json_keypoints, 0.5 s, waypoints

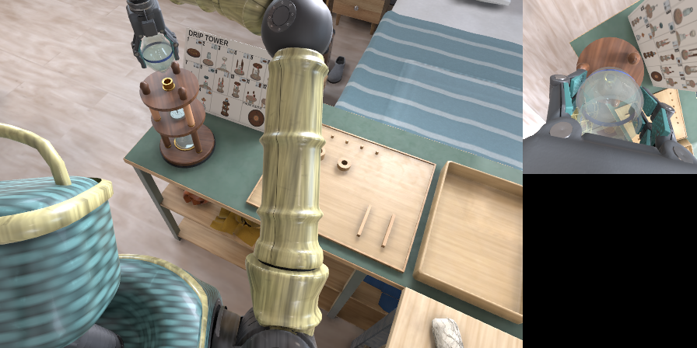R 817 115 420, -1 0 -100, 37 -93 0, 81. Camera 1 -215 1065, 54 3 -84, 3 -100 -2
{"arm": {"points": [817.8, 115.7, 539.9, 798.3, 162.4, 419.9, 835.6, 68.2, 419.9]}}

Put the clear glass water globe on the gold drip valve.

{"arm": {"points": [817.1, 114.2, 512.0, 799.8, 156.9, 392.2, 833.4, 71.8, 391.9]}}
